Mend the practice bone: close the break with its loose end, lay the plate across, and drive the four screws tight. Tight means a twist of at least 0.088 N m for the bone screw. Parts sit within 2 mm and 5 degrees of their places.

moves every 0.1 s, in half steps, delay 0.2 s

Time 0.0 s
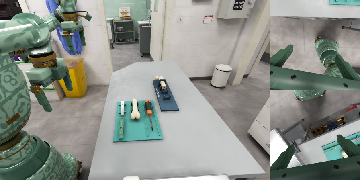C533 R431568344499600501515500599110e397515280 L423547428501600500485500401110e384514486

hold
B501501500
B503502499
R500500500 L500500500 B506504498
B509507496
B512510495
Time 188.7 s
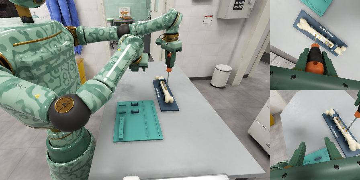C533 R501570407512570570599500484050e458554310 L544572418506600503439502579033e483533458

L492498503497380497500
L492498500496380499500e497474506
L491498497496382499500
L491498497497380500500
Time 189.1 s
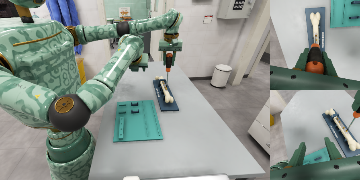C533 R501570407512570570599500484050e458554310 L543572418503600504400503503033e482529459

L493500496497380500500
L494498495496382499500
L494498495496382499500
L496498493496380499500
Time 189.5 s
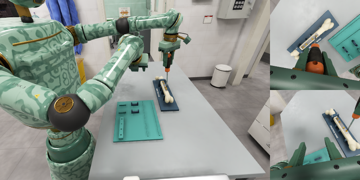C533 R501570407512571570599500484050e458554310 L541572418501600503435503424033e482525459

L498498493497380500500
L498498493497380500500
L500498494496382499500
L501500493496382499500e494474497
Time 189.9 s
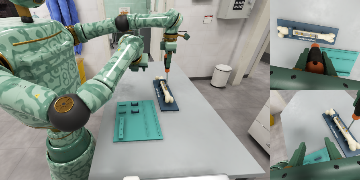C533 R501570407512571570599500484050e458554310 L541572416500600500517500401033e481521459

L501502496497390500500
L501506499497432500500
L500510500499484499500
L497508503501546499500
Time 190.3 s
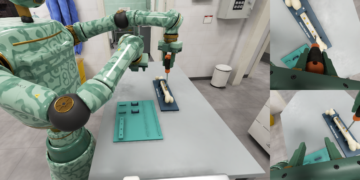C533 R501569407512570570599500484050e458554310 L542572415501600498583498445033e481517458

L496504504503584500500
L499504504503566500500
L500504503500528500500
hold
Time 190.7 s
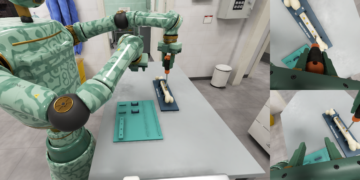C533 R501569407512570570599500484050e458554310 L541573416500600498560498420033e481520459

hold
L499502501503552500500
L496502504504600498500
L497502506504620498500
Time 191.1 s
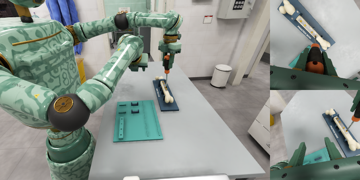C533 R501569407512570570599500484050e458554310 L541573416500600498553498415033e481521459

L500502508503622500500
L503502508504624501500
L503502508504624501500e501516501
L504502507503624500500e503514503
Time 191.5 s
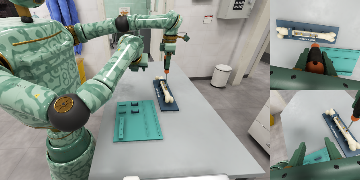C533 R501569407512571570599500484050e458554310 L540573417500600502470501405033e482525459

L506500505503622500500
L507500504504622498500
L509500503504622498500
L509498503504620498500
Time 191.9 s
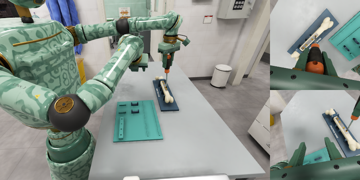C533 R501570407512571570599500484050e458554310 L542574418502600504406503465033e482529460

L508498500504620498500
L508498497504620498500
L507498496504620498500
L505498494504620498500
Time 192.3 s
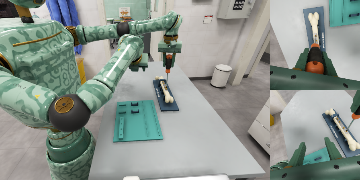C533 R501569407512571570599500484050e458554310 L543574418504600503414502552033e483533459

L505500494504622498500
L503500494504622498500e500514497
L500500494504620498500
L500500494504620498500
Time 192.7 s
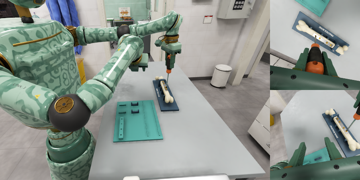C533 R501569407512570570599500484050e458554310 L544574417505600501487500599033e483537457

L498498496504612498500
L499492499503566497500
L501484501503508497500
L502488504500448497500
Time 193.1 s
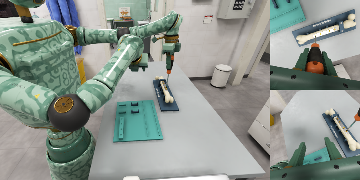C533 R501570407512570570599500484050e458554310 L544574415505600498564499577033e483539456

L499494504496404499500
L499498507496384499500
L499498507496380499500
L497498506496380499500
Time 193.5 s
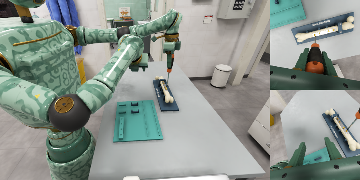C533 R501570407512570570599500484050e458554310 L544572416507600500523499597033e483537457

L495498506496380499500
L493498507497382500500
L492498506496380499500
L492498503496380499500
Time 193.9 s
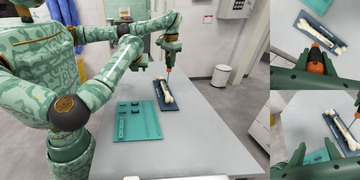C533 R501570407512570570599500484050e458554310 L544572418506600503439501579033e483533458

L490498502496382499500
L492498500496380499500
L490500499496380499500
L491498497494382500500e497472500
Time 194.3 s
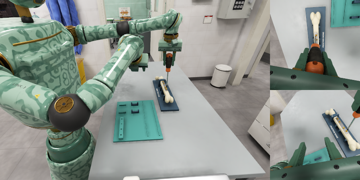C533 R501570407512570570599500484050e458554310 L542572418504600505400504503033e482529459

L491498495494382500500
L493496493497380500500
L493500493497380500500
L496500493496380499500
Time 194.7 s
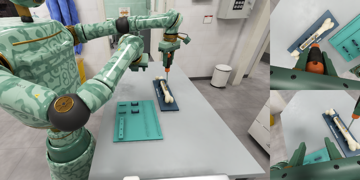C533 R501569407512570570599500484050e458554310 L541572418501600503434503425033e482524459

L498498493496380499500
L498498493497380500500
L500498492497382500500
L504500493496382499500
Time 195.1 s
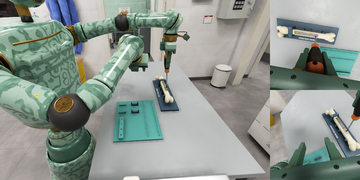C533 R501570407512571570599500484050e458554310 L541572416500600500517500401033e481520459

L504500496497390497500
L501506499499430499500e499488499
L499510499500486500500
L496508502500546500500
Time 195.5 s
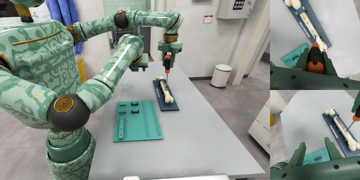C533 R501570407512571570599500484050e458554310 L541573415502600498583498445033e481517458

L496502504503584500500
L496502504501566501500
L499500501500526500500
hold
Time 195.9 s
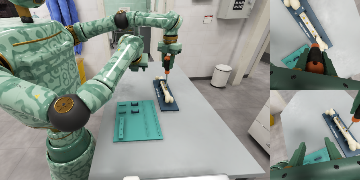C533 R501569407512571570599500484050e458554310 L541574415500600499560499420033e481520459

hold
hold
L500500500
L499502501501528499500
L496502504503574500500
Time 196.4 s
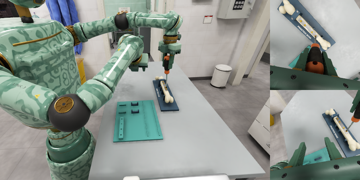C533 R501570407512570570599500484050e458554310 L541574415500600499556499417033e481520459

L499502507503608500500e503514503
L500502508504620501500
L500502508504622501500
L503502508503622500500
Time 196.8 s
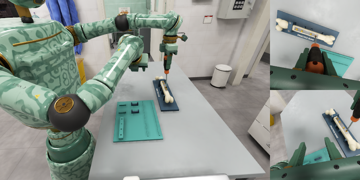C533 R501570407512571570599500484050e458554310 L540574417500600501491501400033e482522459

L506502508503622500500
L507500507503622500500
L507500504506622500500
L509500503504622498500e501514501
